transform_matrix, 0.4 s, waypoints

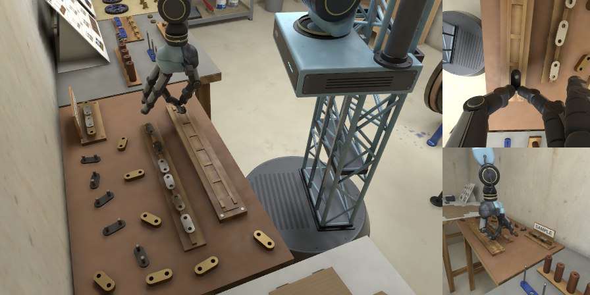R 481 74 79, 6 3 -100, 95 32 6, 3, tips 0 -14 175, 30 108 170, 0 12 177, -30 95 176. Camera 404 949 672, -4 -74 -67, -100 6 -1
matrix: -0.318 0.946 0.056 0.481 0.948 0.317 0.031 0.074 0.011 0.063 -0.998 0.079; gripper: 0.003; thumb: 0.000 -0.014 0.175; index: 0.030 0.108 0.170; middle: 0.000 0.012 0.177; ring: -0.030 0.095 0.176

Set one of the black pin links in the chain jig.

matrix: -0.321 0.945 0.059 0.483 0.947 0.320 0.027 0.072 0.007 0.065 -0.998 0.077; gripper: 0.000; thumb: 0.000 -0.006 0.172; middle: 0.000 -0.002 0.172; ring: -0.030 0.095 0.177
